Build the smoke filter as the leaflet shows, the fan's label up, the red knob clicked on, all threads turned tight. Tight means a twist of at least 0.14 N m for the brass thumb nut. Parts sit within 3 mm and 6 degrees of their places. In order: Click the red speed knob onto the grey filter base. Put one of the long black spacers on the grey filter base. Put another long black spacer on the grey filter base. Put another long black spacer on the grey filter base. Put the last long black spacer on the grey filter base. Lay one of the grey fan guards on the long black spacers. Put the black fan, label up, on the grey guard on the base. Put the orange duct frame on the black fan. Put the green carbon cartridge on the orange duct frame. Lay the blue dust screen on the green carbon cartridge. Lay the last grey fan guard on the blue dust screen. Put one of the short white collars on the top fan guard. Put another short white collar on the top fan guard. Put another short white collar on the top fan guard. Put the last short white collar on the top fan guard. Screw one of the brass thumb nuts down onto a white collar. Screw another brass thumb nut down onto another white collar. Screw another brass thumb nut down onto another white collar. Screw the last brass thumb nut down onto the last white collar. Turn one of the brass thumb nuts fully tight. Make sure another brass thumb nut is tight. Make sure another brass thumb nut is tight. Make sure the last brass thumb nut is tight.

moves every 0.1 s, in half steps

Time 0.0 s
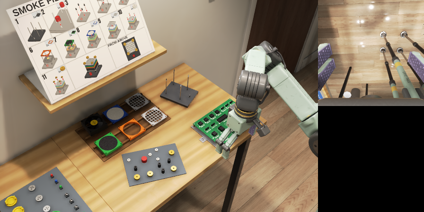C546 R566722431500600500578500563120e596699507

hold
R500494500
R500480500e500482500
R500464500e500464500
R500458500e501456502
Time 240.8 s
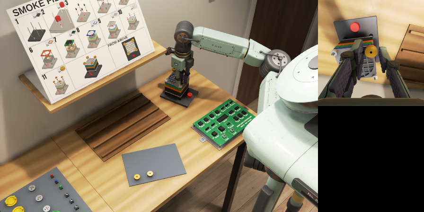C546 R528761545500600500440500420027e613719522

R500500500500392500500e502500499
R500502500500394500500e503492497
R502500499500392500500
R500500500500392500500e500500500
R498500501500392500500e501494497
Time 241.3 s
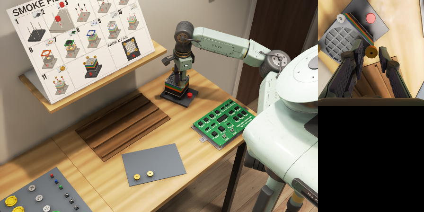C546 R529761545500600500541500409027e614719522

R500500500500392500500
R503500501500392500500e502512504
R501500502500392500500e504496498
R500500500500392500500
R500500500500394500500e498502501
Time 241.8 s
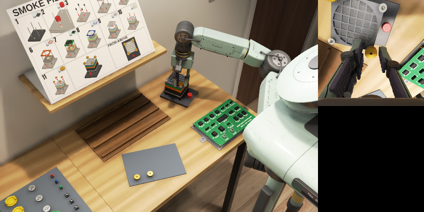C546 R529761545500600500596500473027e614719522

R500500500500392500500e501492497
R500500500500392500500
R500500500500390500500
R498502501500394500500
R500500500500406500500
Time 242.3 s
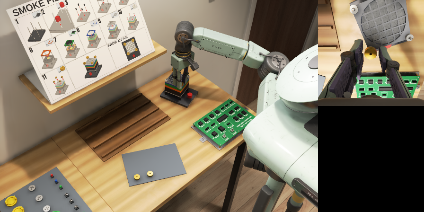C546 R529761545500600500571500570027e613722523

R500498500500432500487e498502501
R500500500500484500500e502468490
R500500500500540500500
R502498499500580500500
R501500502500598500500
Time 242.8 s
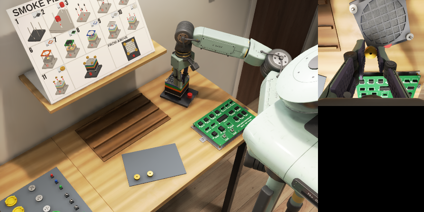C546 R529761545500600500583500556020e614718521

R499500503500606500500
R498500501500606500493
R498498501500608500504
R498498501500608500500
R498498501502610499500e500480491
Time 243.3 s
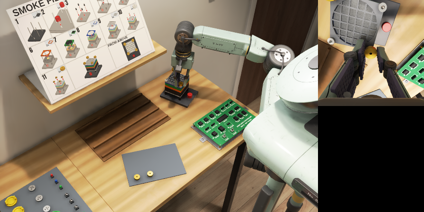C546 R529761545500600499593500464020e614711519

R498500501502608499500e500488496
R498500501500608500500e500510504
R498500501500606500500
R498500501500606500500e499496498
R498500501500608500500e501504502
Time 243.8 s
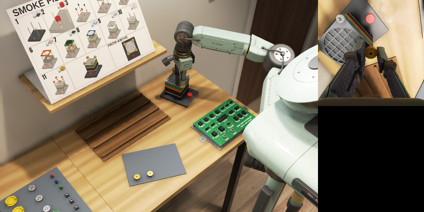C546 R529761545500600500523499403020e614710518

R498500501501610502500
R496498502501608502500e499506503
R497500503500606500500e499506503
R497500503500606500500e497496499
R499500503502606499500e500500500
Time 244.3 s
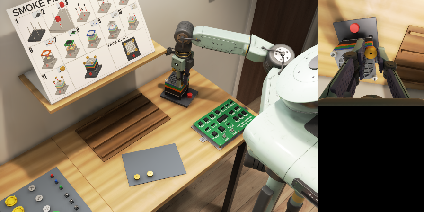C546 R529761545500600499433499426020e614710518

R499500503502608499500
R499498503502608499500e499506503
R499498503500606500500e499506503
R499498503500606500500e500500500
R499500503502606499500e500500500
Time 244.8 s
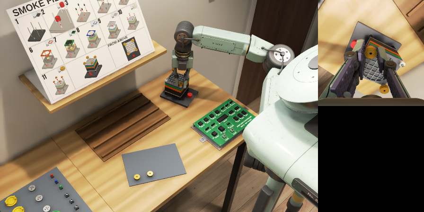C546 R529761545500600499400500505020e614710518

R499500503502606499500
R499498503500608500500e499506503
R499500503500608500500e501506502
R499500503500606500500
R499500503502606499500
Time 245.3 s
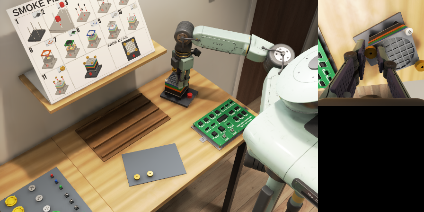C546 R529761545500600499456500590020e614709518

R499500503502600499500e499482492
R499498503500564500500
hold
hold
hold
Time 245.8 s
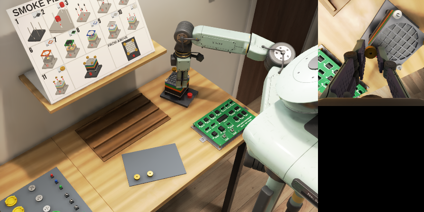C546 R529761545500600499492501600020e614707517

R499498503501454502510
R499498503501408502507e502532514
R498500501500384500500
R499502498500386500500
R499502498502384499500
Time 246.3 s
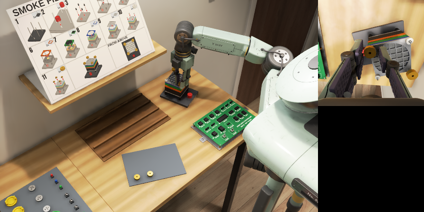C546 R529761545500600500421500561027e614713520

R500500500500386500500
R500500500500384500500
R500500500500384500500
R499500498500384500500e499508503
R500500500500384500500
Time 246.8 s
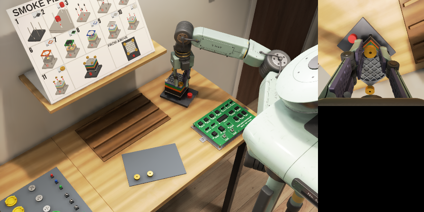C546 R528761545500600500404500473027e613719522

R500500500500384500500e499508503
R500500500500386500500e499492498
R500500500500384500500
R502500499501384502500
R500502500501384502500e504496498
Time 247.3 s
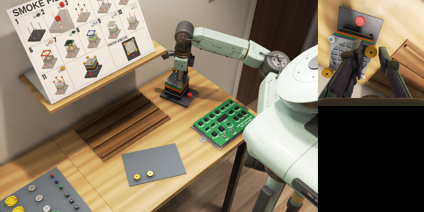C546 R528761545500600500476500403027e613721522

R500500500500386500500
R502498499500384500500
R500500500500384500500e501496497
R501502502500386500500
R500498500502382499500e498502501
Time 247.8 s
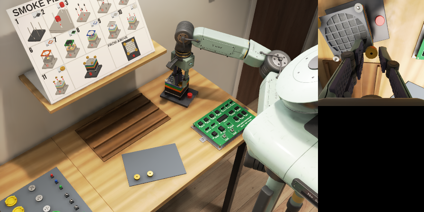C546 R529761545500600500578500437027e614720522

R500500500500382500500e497492499
R500500500500384500500
R501500502500386500500e500502500
R500500500500384500500e501492497
R500500500500382500500
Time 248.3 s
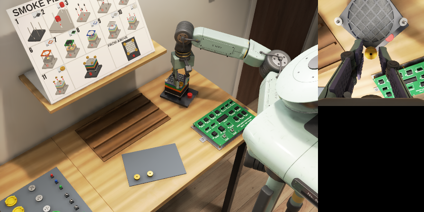C546 R529761545500600500593500537027e614719522

R500498500500388500500
R498502501500406500500
R498502501500430500488
R500500500500484500500
R500500500500538500500
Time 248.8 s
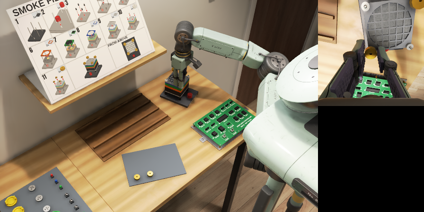C546 R529761545500600500562500579021e613723523

R502500499500578500500
R500500500500600500500e504468489
R500500500500606500493
R500500500500608500500
R500500500500606500500
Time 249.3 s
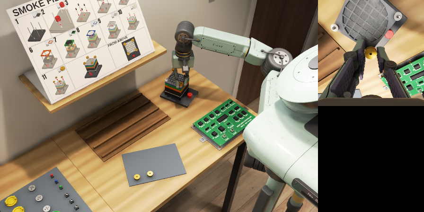C546 R529761545500600500600500500020e614716521

R499500498500606500500
R497500499500608500500
R497500499500608500500
R497500499500606500500e497492497
R497500499500606500500
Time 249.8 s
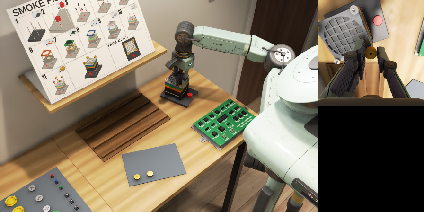C546 R529761545500600500564500424020e615710518

R496500500500608500500e497506503
R496500502500608500500e498508505
R496500502501608502500
R496500502501608502500e500500500
R496500502501608502500e498502501
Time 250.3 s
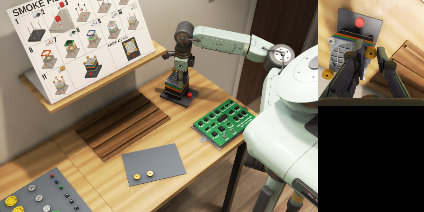C546 R529761545500600500464500407020e614710518

R497500503500610500500e499508503
R497500503500606500500e499506503
R497500503501608502500
R497500503503608501500e501504502
R497500503502610499500
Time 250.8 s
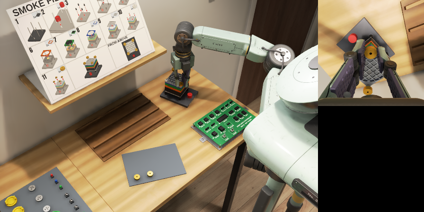C546 R529761545500600500403500477020e614710518

R497500503500606500500e499496498
R500500504501606502500e501504502
R500500504501608502500e501502502
R500500504500610500500e500510504
R499500503502608499500e499506503
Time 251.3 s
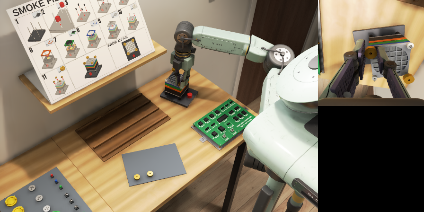C546 R529761545500600499420500560020e614711518

R499500503502606499500
R499500503500608500500
R502500504500600500500e500480491
R501500502500562500500
R501500502500524500500
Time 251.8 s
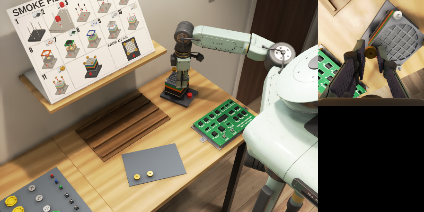C546 R529761545500600500491500600020e614707517

hold
hold
R499500503502458499510
R499500503502414499507
R499500503500394500500e500538515
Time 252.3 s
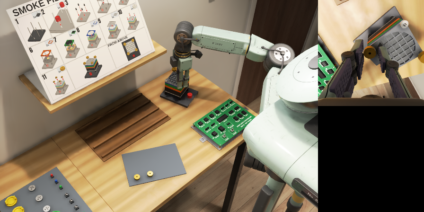C546 R529761545500600500456500590027e614709518

R500500500500394500500
R499500498500392500500
R499500498500392500500
R500502500500392500500
R500502500500392500500
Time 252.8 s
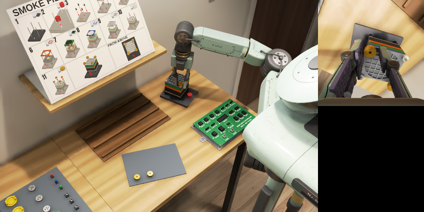C546 R528761545500600500403500524027e614717521

R499500498500394500500
R499500498500394500500e500500500
R500500500500392500500
R503500501500392500500
R500500500500392500500e502496499
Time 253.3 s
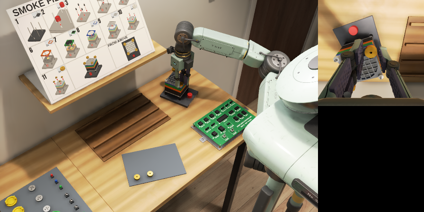C546 R528761545500600500426500433027e613721522

R500500500500394500500
R502498499500394500500
R500500500500394500500e503494497
R500502500500394500500
R502500499500392500500
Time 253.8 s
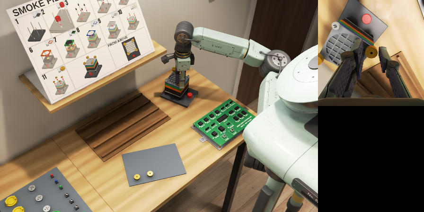C546 R529761545500600500522500403027e613719522

R500500500500390500500e502500499
R500500500500394500500e502486495
R500498500500394500500
R501500502500392500500e502498499
R501502502500394500500e501490497
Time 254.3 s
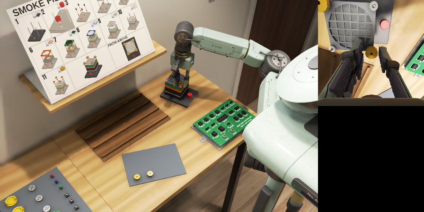C546 R529761545500600500593500463027e614720522

R500500500500392500500
R500500500500392500500e502514504
R498500501500392500500e504498498
R500500500500394500500
R500498500500394500500
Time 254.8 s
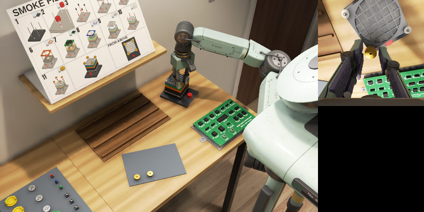C546 R529761545500600500583500556027e614720522

R500500500500408500500
R500502500500432500485
R500500500500486500500
R500500500500540500500
R501500502500582500500e503474492
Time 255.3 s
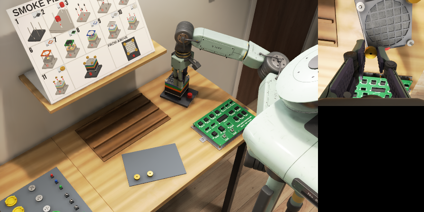C546 R529761545500600500572500570020e613722523

R501500502500606500500
R500500500500616500500
R500500500500618500490
R498500501500614500500
R498500501500616500500
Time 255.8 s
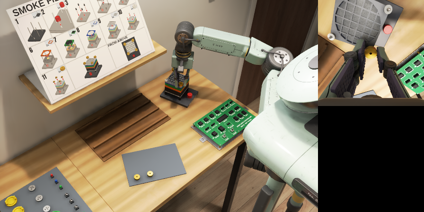C546 R529761545500600500597500474020e614715520

R498500501500614500500
R498500501500614500500e499480492
R498500501500616500500e498492496
R498500501500614500500e499494498
R498500501500616500500e499504503
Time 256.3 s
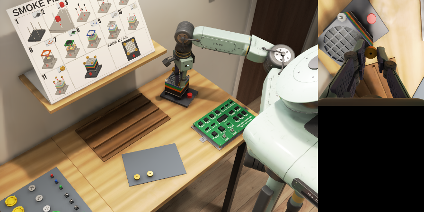C546 R529761545500600500537500407020e615710518

R496500502500616500500
R496500502500616500500e497506503
R496500502500616500500
R497500503500618500500e501506502
R499500503502616499500e501506502
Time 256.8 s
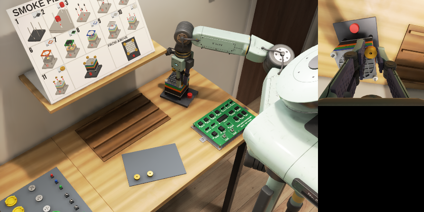C546 R529761545500600499431500427020e614710518

R499500503502614499500
R499500503501616502500e500498500
R499500503501616502500e500500500
R499500503500616500500e498502501
R498500501500616500500e498502501
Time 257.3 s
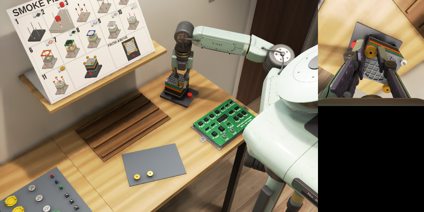C546 R529761545500600500403500523021e614710518

R498500501500618500500e500500500
R498500501500616500500e498500501
R498500501500614500500e499494498
R499500503500616500500
R499500503500608500500e499482492
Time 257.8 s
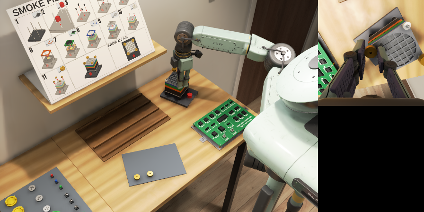C546 R529761545500600499469500595020e614708518

R498498501500572500500
hold
hold
hold
R499498503500456500513
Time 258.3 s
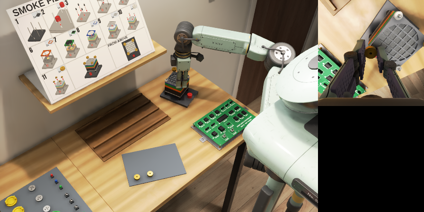C546 R529761545500600500487500599020e614707517

R499498503500412500500e500534515
R501500502500390500500
R500502500501386502500
R499500498501386502500
R499498498502388499500
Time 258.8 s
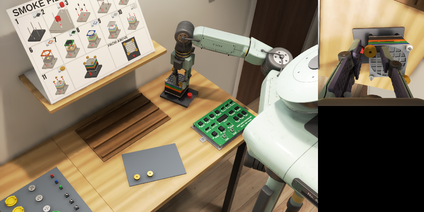C546 R529761545499600500415500553033e614715520

R499498498502390499500
R500496500500390500500
R500496500500390500500e497510503
R500496500500388500500e498500501
R499496498500388500500
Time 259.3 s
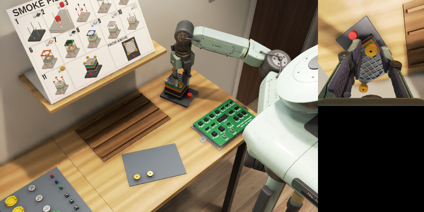C546 R529760545500600500414500449033e614719522

R500498500500386500500e502498499
R500498500500386500500e500488496
R502496499500388500500
R500496500500390500500e500500500
R500496500500394500500e501492497
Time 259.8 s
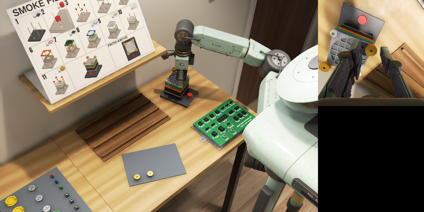C546 R528759545500600500498500400033e613719522

R504484498500426500500
R509472492500462500500
R525470478500476500500
R540478461500474500500
R543488442500470500500
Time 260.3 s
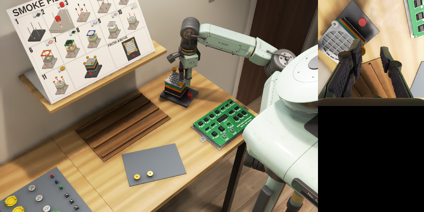C546 R535753539500600500534500406033e618717520

R535496426500468500500
R517500410500466500500e534478479
R496502401497464499500e513468484
R475504397497462499500
R458508398497462499500
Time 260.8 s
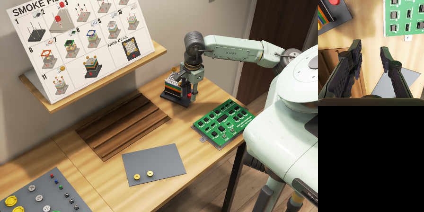C546 R535754515500600501562501422033e624713516

R447516403499464498500
R442522412500464500500
R437526414498462501500
R436528419498464501500e414514522
R437530416498464501500e407520521
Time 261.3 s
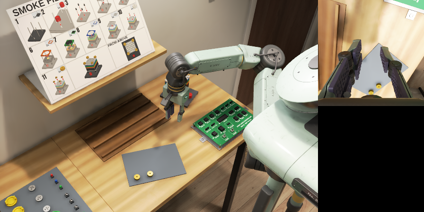C546 R519760492500600501584500446033e606713521

R440532413498464501500
R448530411498464501500
R454530409498464501500
R456532404498464501500
R458534407501464502500
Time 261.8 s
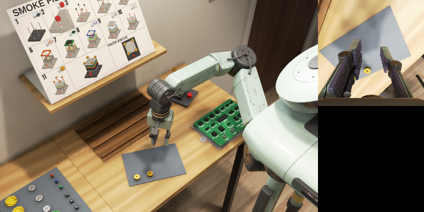C546 R506768468501600500597499476033e580715522

R463534414501466502500
R467534418498470501500
R472532429498472501500
R476528440498474501500
R484520457499482503500
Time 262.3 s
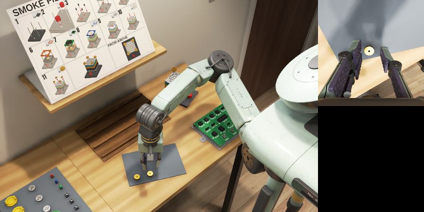C546 R498776450500600500600500503033e559717517

R490514472499488503500
R495508485500494500500
hold
hold
hold
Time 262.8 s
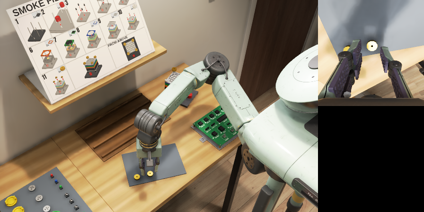C546 R497778447500600500600500506033e555718516

hold
R502510499
R504520498
R502528499
R500526500
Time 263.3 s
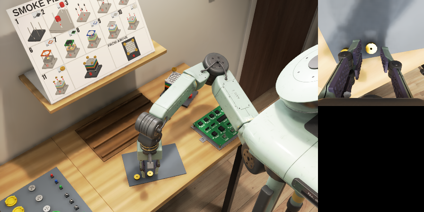C546 R498782447500600500600500506033e555720516

R500522500
R500516500
hold
hold
hold
R501500502500500500482
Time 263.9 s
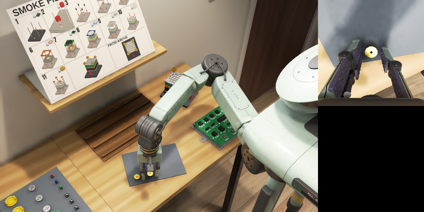C546 R498785447500600500600500506033e555721517

hold
hold
hold
hold
hold
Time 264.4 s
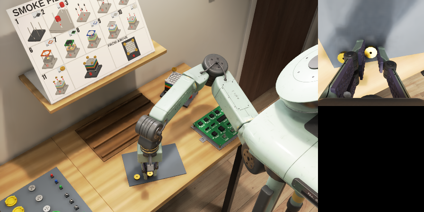C546 R498785447500600500600500506020e555721517

R499490498500500500493
R499470498500500500504
R506448504500498500500
R513434514500496500500
R528436529500492500500
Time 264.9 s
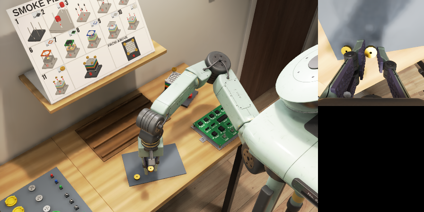C546 R499777447500600500600500507020e558717517

R545452548500486500500
R556466569500482500500
R556472585499478498500
R554474594501476497500
R549476599501476497500e603512516
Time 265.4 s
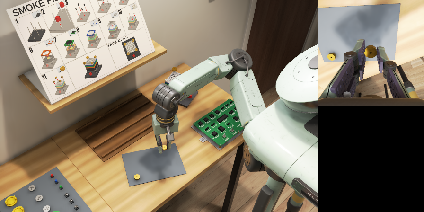C546 R512765466499600499597501524020e580721524

R548476601501478497500e609494505
R546476602502478499500e610476492
R546474600502476499500e602482489
R546474602502476499500e595482483
R546476600502478499500e581496485
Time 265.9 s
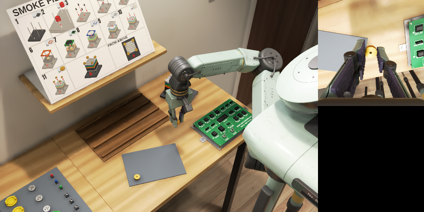C546 R524759492499600500590501544020e608718523

R546478600502478499500e570492481
R545480603500476500500e563492479
R542480602502478499500e553482477
R533482606502478499500e535480480
R518486612502476499500e510494493
